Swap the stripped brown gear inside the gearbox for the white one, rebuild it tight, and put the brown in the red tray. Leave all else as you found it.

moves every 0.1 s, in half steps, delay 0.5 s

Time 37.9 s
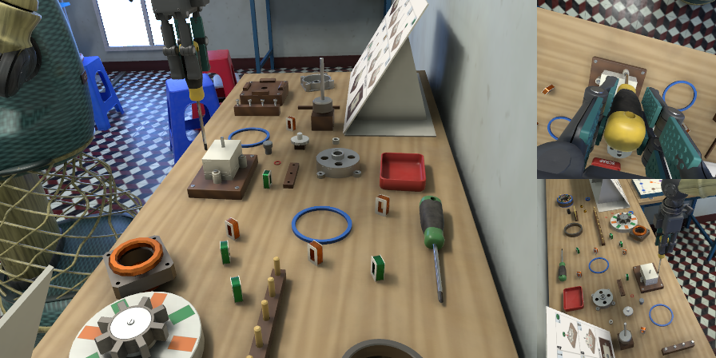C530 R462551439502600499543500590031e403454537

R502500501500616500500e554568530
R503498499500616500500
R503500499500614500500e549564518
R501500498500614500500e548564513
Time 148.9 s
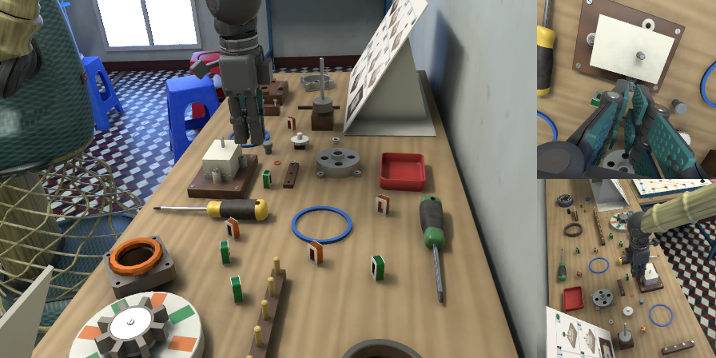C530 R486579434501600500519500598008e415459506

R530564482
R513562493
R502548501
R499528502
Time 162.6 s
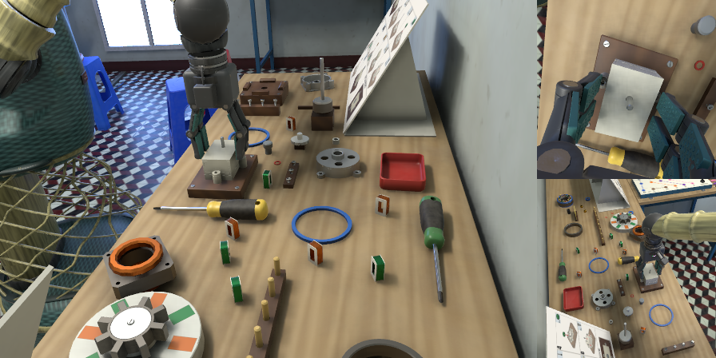C530 R472588434501600500598499481065e429476532

hold
hold
R500500500500500500493
R500500500500500500504
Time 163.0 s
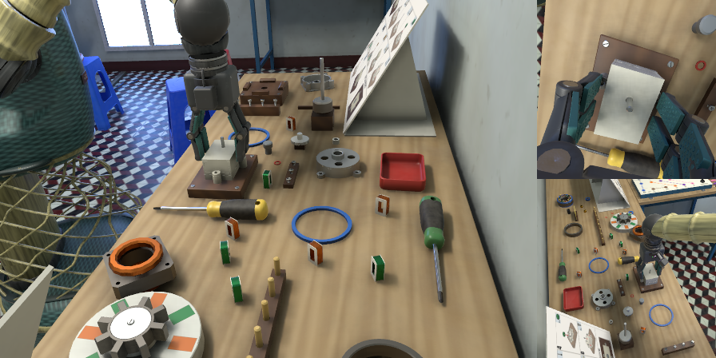C530 R472588434501600500598499481059e430476532

hold
hold
hold
hold
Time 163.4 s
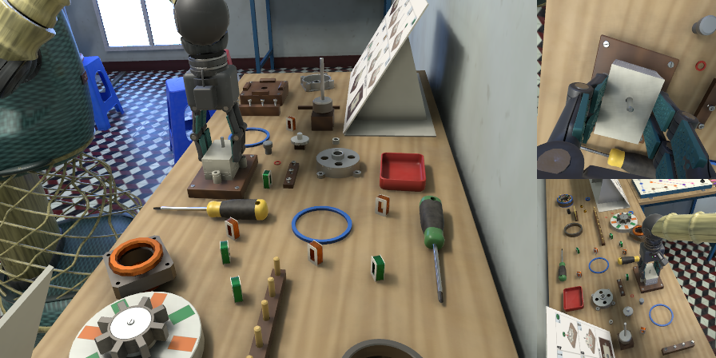C530 R472588434501600500598499481051e430476532

Re493490492
Re480474478
R498500499e474462465
Re469460460
Re470462458
Re469464457
R500494500e470466463
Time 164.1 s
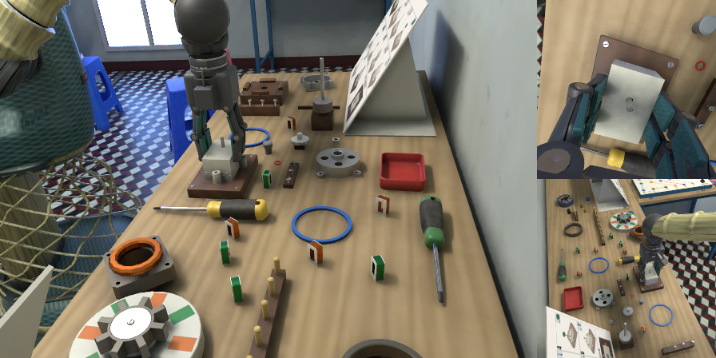C530 R472588434501600500598499481051e428474530

R499484502e472472476
R499472502e476478489
R499462502e480484503
R500452500e482486513
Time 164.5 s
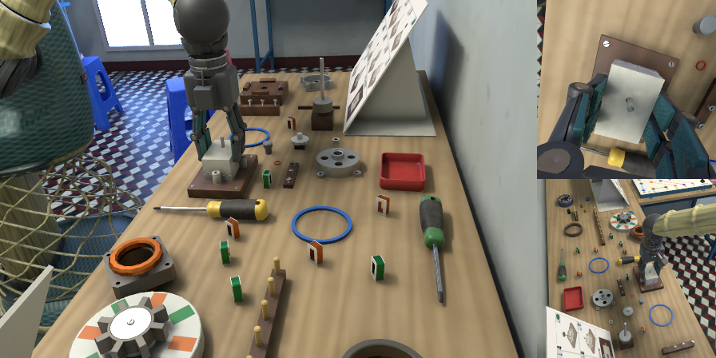C530 R472588434501600500598499481051e422466521

R499444502e479484518
R496446511e476484523
R489464528e475486532
R479482550e472488546
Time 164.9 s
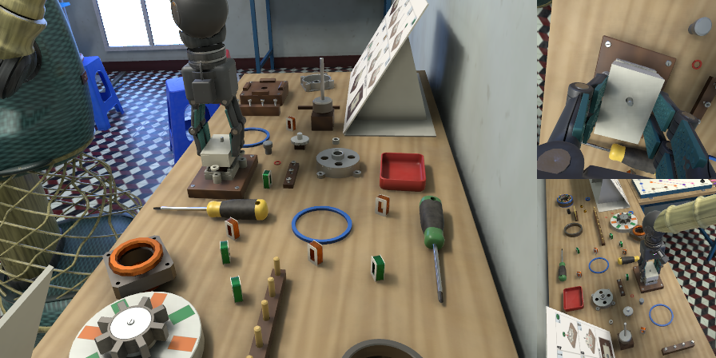C530 R472583434501600500598499481051e416461518

R470494575e465486563
R463500592e458488575
R461506595e459492578
R465522588e464496565
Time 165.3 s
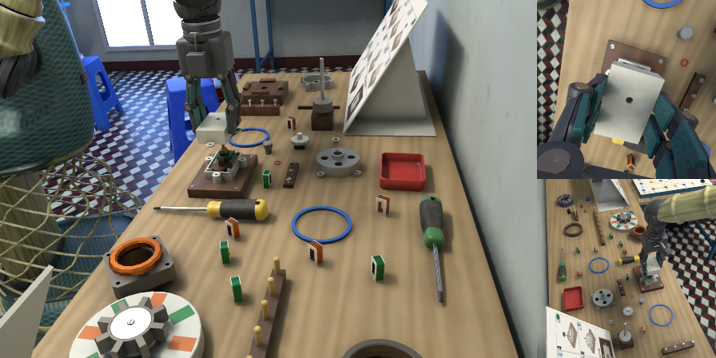C530 R470573437501600500598499481051e411457524

R472546571e470486518
R479566550e489490487
R488578525
R496576511
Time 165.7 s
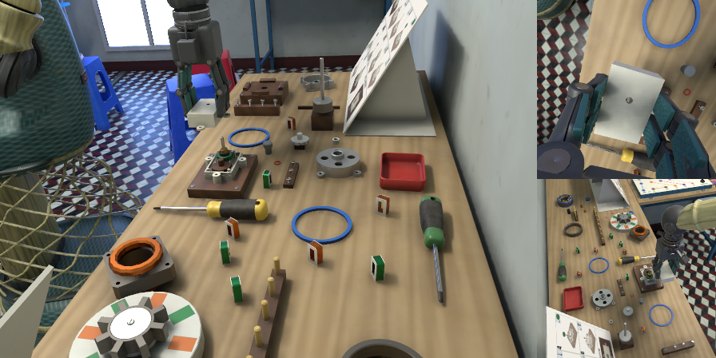C530 R463573455501600499598499481051e403455539

R501562503
R500542500
R498528499
R499516502
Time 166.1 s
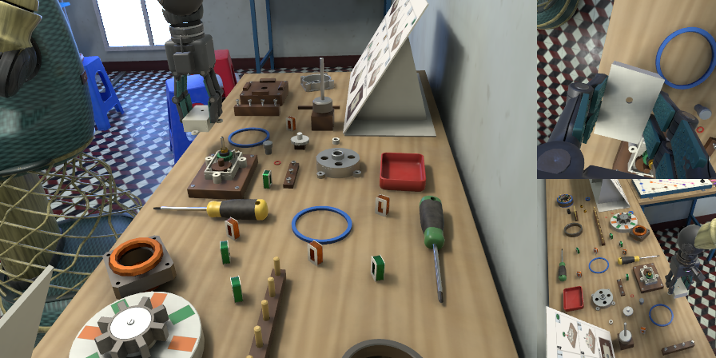C530 R458586466501600500598499481051e401454540

hold
hold
hold
R500502500500500500513
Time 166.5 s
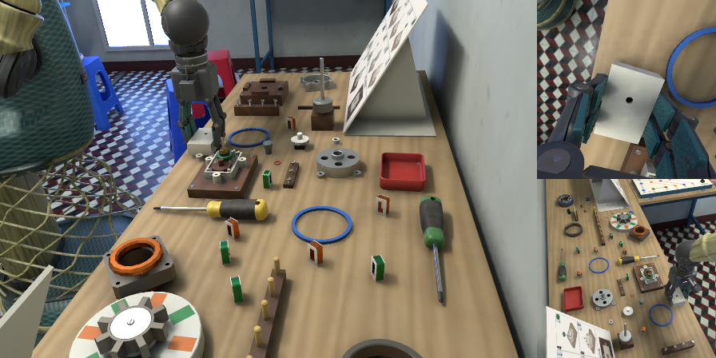C530 R458597466501600500598499481051e406457536

hold
R500500500
hold
R500492500
R500482500
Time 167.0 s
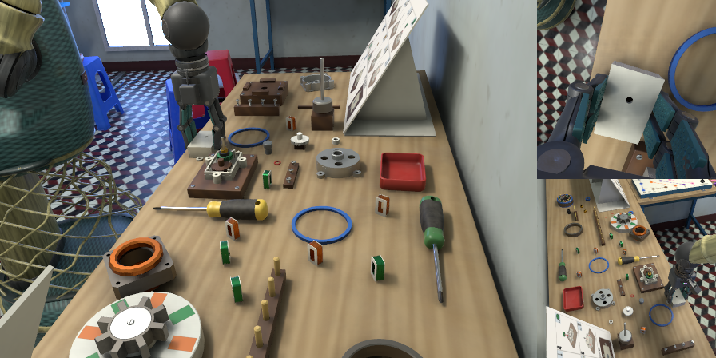C530 R458597466501600500598499482052e407457535

R500462500
R500436500
R502420492500500500480e463484525
R509418475e473486512
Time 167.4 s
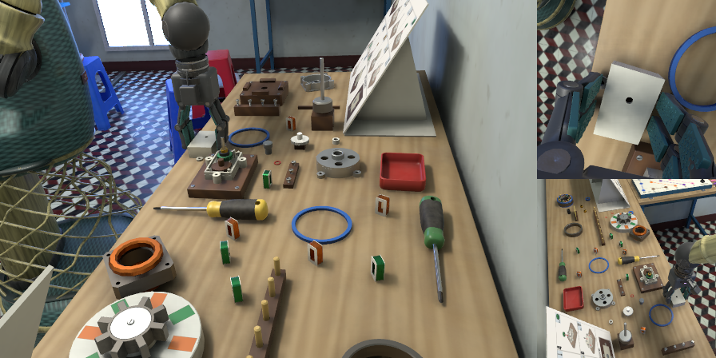C530 R458598466501600500598499482065e407457535

R518434451e493490484
R527458426e516498454
R533478411e534506434
R536492406e541510427
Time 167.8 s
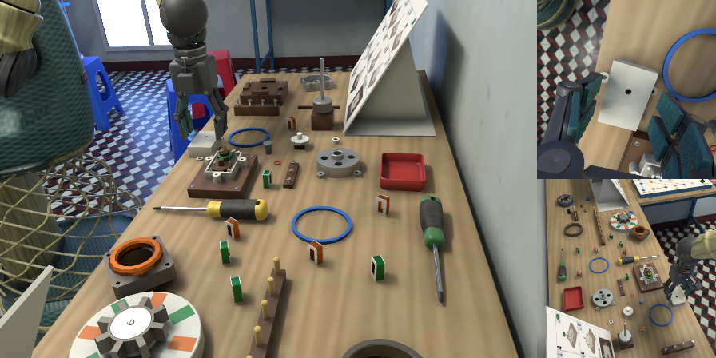C530 R458587466501600500598499482065e400454540

R534500414e541512431
R528500429e532512442
R520500447e523510458
R512500466e514508476
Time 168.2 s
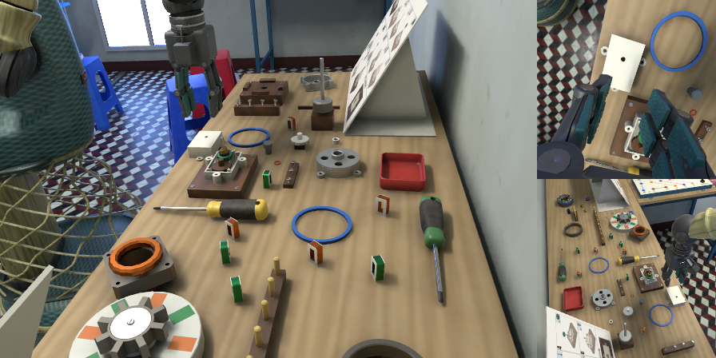C530 R463575454501600500598499481045e402453531

R507500483
R503500495
hold
hold
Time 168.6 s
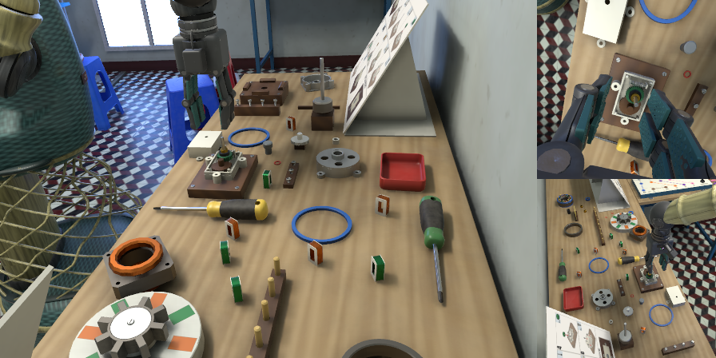C530 R470574437500600500598500481045e410455518

R500510500500500500476
R500522500
R500538500
R500546500
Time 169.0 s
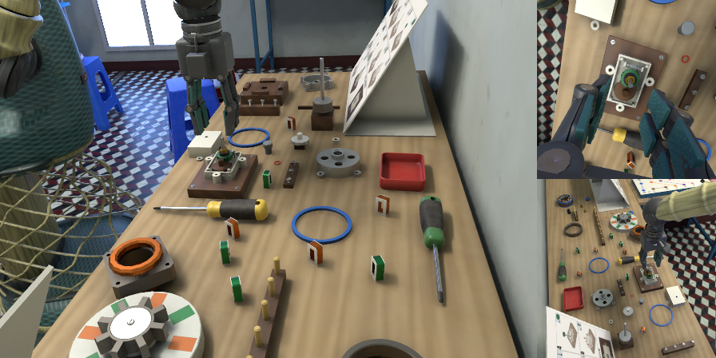C530 R471574433501600500598499481045e411456517

R501538498
R501522498
R499508502
hold
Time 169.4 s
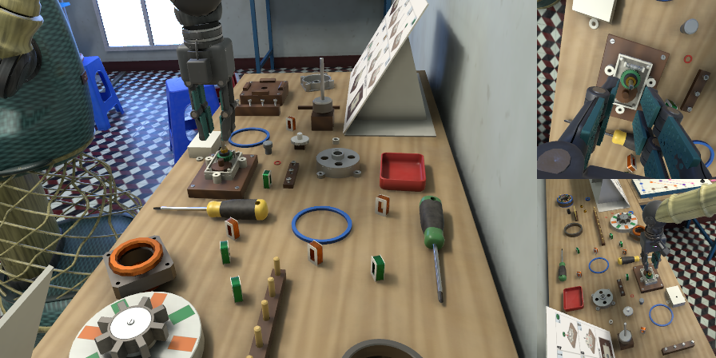C530 R471579433501600500598500481021e412457515

hold
R500500500500500500480
hold
hold
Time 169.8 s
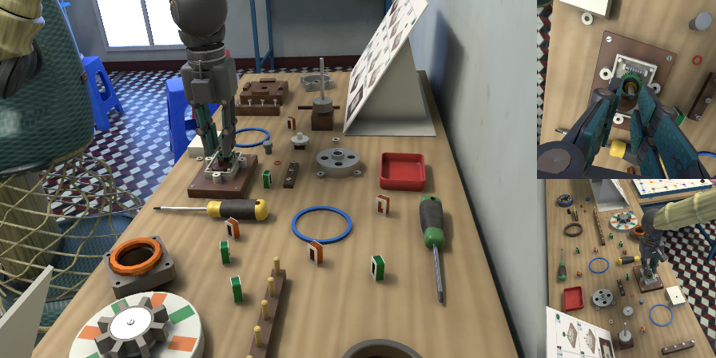C530 R471585433501600500598499481021e415459513

hold
hold
hold
R500488500
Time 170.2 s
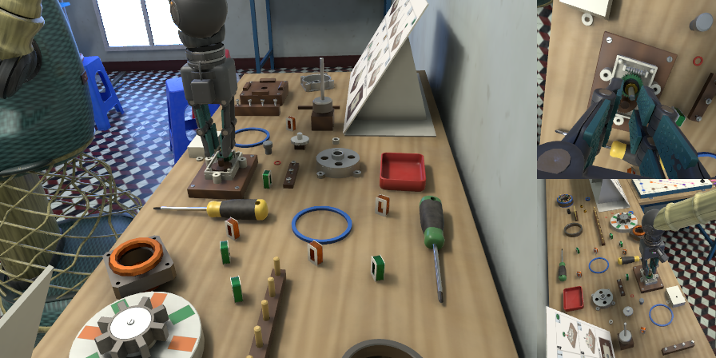C530 R471585433501600500598499481005e415459513

R500476500
R499464502
R498456503
R496456511
R490464522
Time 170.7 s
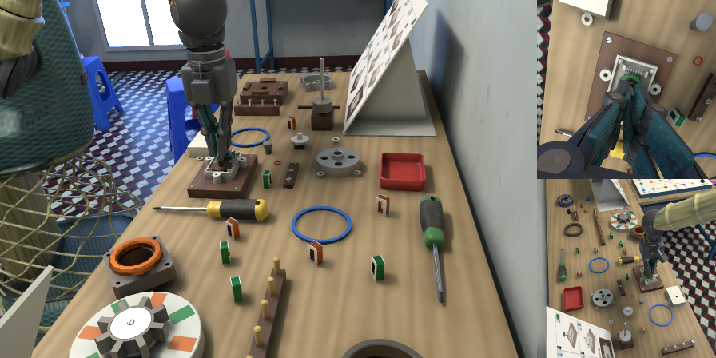C530 R472584433501600500598499481005e414459513

R481480547
R473492570e470486563
R463498587e463488575
R462500593e457488577
